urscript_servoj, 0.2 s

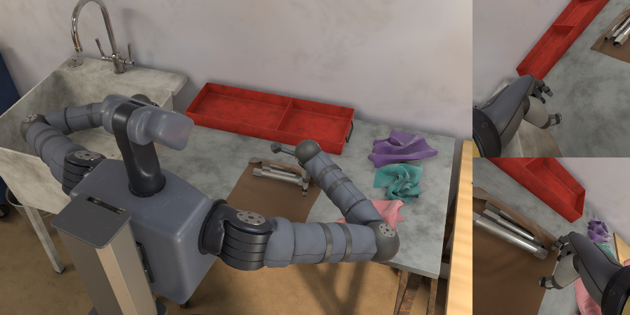R joints 60 49 -66 113 47 -81 56, 530 -190 28, -12 -1 -99, 99 4 -12, 47, tips 15 4 124, 15 89 125, 7 44 74, -10 40 66, -21 39 59. L joints 62 71 -60 132 57 -73 50, 461 250 102, 0 0 -100, -98 17 1, 27, tips 15 -18 124, 15 -76 126, 7 -44 74, -10 -41 65, -21 -39 59. Torso joints 607. Base. Camera -472 -558 1141, 62 39 -68, 48 -87 -6
servoj([1.0423, 0.8534, -1.1473, 1.9717, 0.8235, -1.4125, 0.9854]) # right
rq_move(130) # right
set_thumb([0.015, 0.004, 0.124]) # right
set_index([0.015, 0.089, 0.125]) # right
set_middle([0.007, 0.044, 0.074]) # right
set_ring([-0.010, 0.040, 0.066]) # right
set_little([-0.021, 0.039, 0.059]) # right
servoj([1.0758, 1.2459, -1.0535, 2.3038, 1.0031, -1.2788, 0.8766]) # left
rq_move(182) # left
set_thumb([0.015, -0.018, 0.124]) # left
set_index([0.015, -0.076, 0.126]) # left
set_middle([0.007, -0.044, 0.074]) # left
set_ring([-0.010, -0.041, 0.065]) # left
set_little([-0.021, -0.039, 0.059]) # left
set_torso([0.607])
set_base([0.000, 0.000, 0.0000])

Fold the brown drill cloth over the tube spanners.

servoj([1.0449, 0.8655, -1.1425, 1.9401, 0.8719, -1.3743, 0.9020]) # right
rq_move(129) # right
set_middle([0.007, 0.043, 0.074]) # right
set_ring([-0.010, 0.040, 0.065]) # right
rq_move(183) # left
set_index([0.015, -0.075, 0.125]) # left
set_middle([0.007, -0.043, 0.073]) # left
set_ring([-0.010, -0.041, 0.066]) # left
set_base([0.000, 0.000, 0.0001])
